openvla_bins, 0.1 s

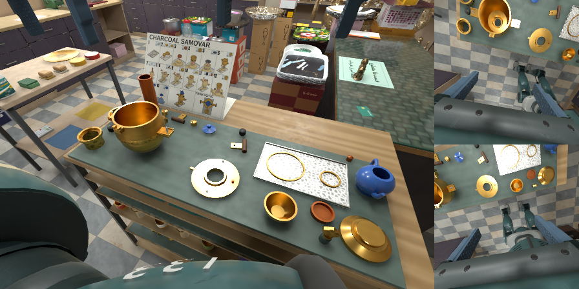R 63 -130 201, 0 72 70, 92 27 -28, 110. L -237 -172 298, 0 72 69, 92 27 -28, 110. Base. Head 23 44. Camera 520, 0 -72 -70

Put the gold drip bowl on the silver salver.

132 137 137 128 127 127 232 128 128 128 128 128 128 255 128 128 128 128 128
